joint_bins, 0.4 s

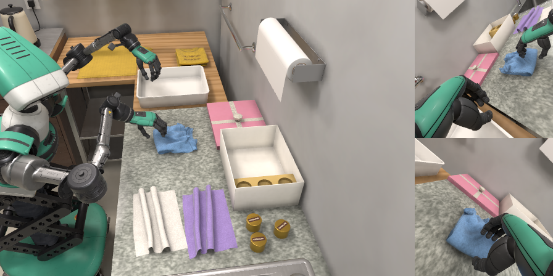R joints 110 32 -80 119 45 -91 79, 557 -3 57, 26 2 -96, 96 6 26, 47, tips 15 15 124, 21 78 125, 4 78 125, -12 78 122, -28 80 110. L joints 117 72 -66 106 101 -76 3, 548 252 169, 11 -8 -99, -81 57 -13, 16, tips 15 -31 125, 21 -62 126, 4 -62 126, -13 -63 122, -27 -65 110. Torso joints 111. Base. Camera 621 -1054 890, 11 76 -64, 99 -14 0

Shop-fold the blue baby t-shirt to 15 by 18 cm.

122 127 119 124 117 138 131 126 128 128 128 128 128 128 128 128 128 128 128 128 128 128 128 129 127 129 127 128 127 128 42 128 128 128 128 128 128 128 128 128 128 128 128 128 128 128 127 128 128 128
